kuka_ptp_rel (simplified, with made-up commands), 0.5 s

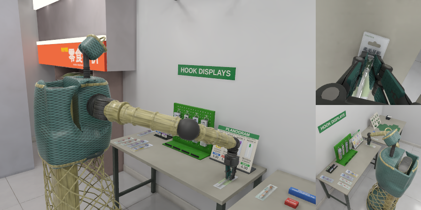R joints 81 67 76 75 92 67 3, 751 -656 21, 1 0 -100, 10 -99 0, 15. Torso joints 696. Base. Camera -499 -1481 798, 59 78 -21, 80 -60 2

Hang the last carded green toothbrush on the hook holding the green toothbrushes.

PTP_REL {A1 0.85, A2 0.32, A3 0.02, A4 0.56, A5 0.00, A6 0.83, A7 0.19}
GRIP(12.6)
